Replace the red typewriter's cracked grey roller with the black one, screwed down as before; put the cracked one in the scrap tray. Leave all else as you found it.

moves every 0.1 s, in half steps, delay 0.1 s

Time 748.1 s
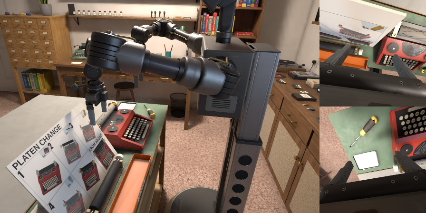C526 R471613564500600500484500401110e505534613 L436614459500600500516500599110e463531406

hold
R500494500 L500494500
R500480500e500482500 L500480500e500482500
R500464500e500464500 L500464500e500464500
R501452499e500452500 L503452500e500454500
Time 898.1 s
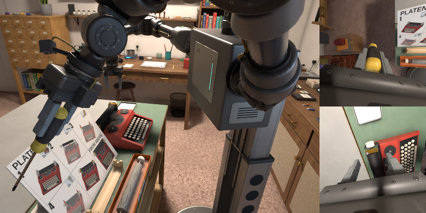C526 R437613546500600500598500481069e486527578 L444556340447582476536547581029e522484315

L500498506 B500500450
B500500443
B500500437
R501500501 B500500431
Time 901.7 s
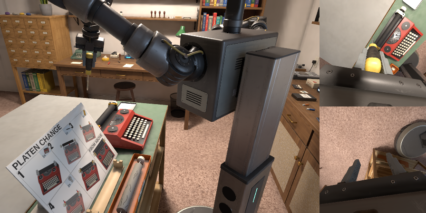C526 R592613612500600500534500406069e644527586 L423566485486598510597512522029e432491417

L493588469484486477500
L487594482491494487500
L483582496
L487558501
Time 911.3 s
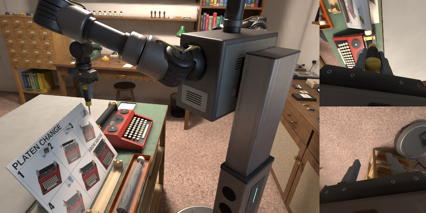C526 R592613612500600500534500406069e644527586 L419599479500600499426500567029e424507422

L501500499500612500500
L500498500500572500500
L500492500
L500488500
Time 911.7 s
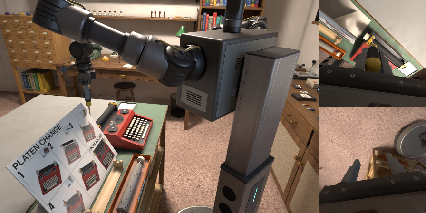C526 R592613612500600500534500406069e644527586 L419598479500600500471500596029e424507422

L501488501500492500500
L500492500500452500500
L500496500500408500500
L500500500500386500500
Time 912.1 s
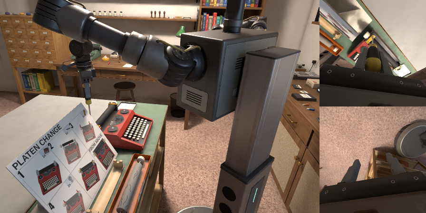C526 R592613612500600500534500406069e644527586 L419596479500600500441500580029e423508421

L500500500500384500500e499502499
L499500499500382500500
L501498499500382500500e499504496
L501500499500380500500
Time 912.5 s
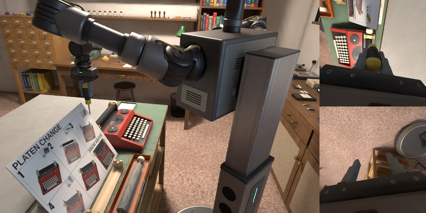C526 R592613612500600500534500406069e644527586 L419597479500600500402500519029e423509421

L500500500500382500500
L499500499500382500500e497508497
L499500499500382500500
L500498500500382500500e503492500
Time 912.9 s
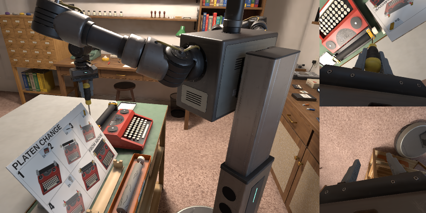C526 R592613612500600500534500406069e644528586 L419597479501600500429501429029e422511420

L501498499499382501500
L501498499499380501500e500500500
L501500499500380500500
L500500500500382500500e501496501
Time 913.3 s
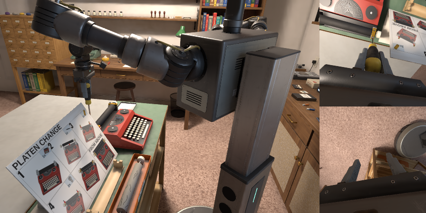C526 R592613612500600500534500406069e644528586 L419597479500600500508500400029e422511420

L500500500500382500500e503490503
L500498500500380500500
L501498499500382500500e497508497
L500500500500382500500e500500500
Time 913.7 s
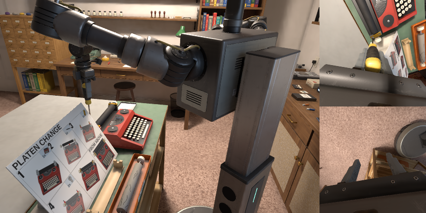C526 R592613612500600500534500406069e644527586 L419597479500600500581500441029e422511420

L500500500500382500500e504490504
L500500500500382500500
L503498500500388500500
L501500499500428500500e499504499
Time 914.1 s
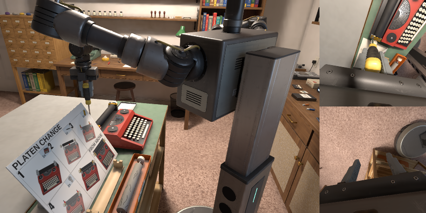C526 R592613612500600500534500406069e644527586 L420597479500600500598500522029e422511420

L500500500500472500500
hold
hold
L500502500
L500508500
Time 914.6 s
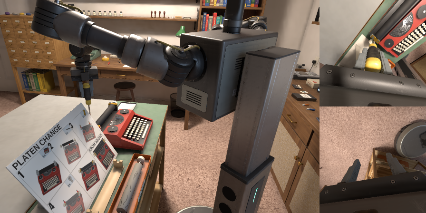C526 R592613612500600500534500406069e644527586 L420597479500600500594500534029e422511421

L500510500
L500510500500508500500
L500506500500548500500
L500502500500590500500
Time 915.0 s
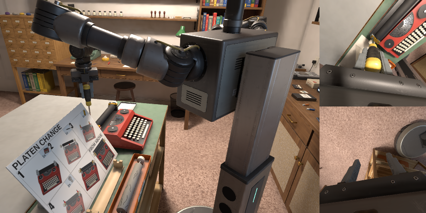C526 R592613612500600500534500406069e644527586 L419599479500600500596500528029e422512421

L500502500500614500500e504488502
L500502500500618500500
L500502500500618500500
L499502499500620500500e504488499
